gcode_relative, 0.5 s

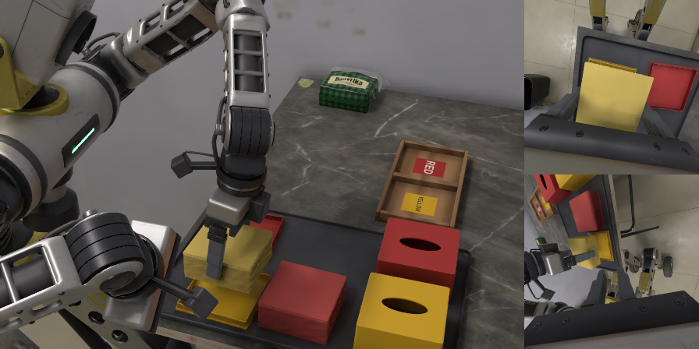R 333 -234 170, 2 62 -79, -3 -78 -62, 20. L 351 -41 94, -15 2 -99, 12 99 0, 96. Base. Camera 594 -834 756, -20 82 -54, 97 24 1

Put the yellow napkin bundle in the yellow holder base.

T2 G91 G1 X-4.4 Y-3.8 Z-11.0 A0.0 B0.0 C0.0 S94.0
